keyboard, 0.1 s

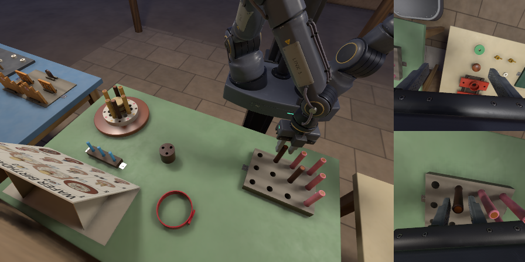R 316 549 366, 0 100 0, 99 0 -16, 32. L 720 395 289, 0 100 0, 96 0 -28, 110. Base. Camera 659, 2 78 62, 100 -3 0

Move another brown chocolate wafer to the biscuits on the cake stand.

-
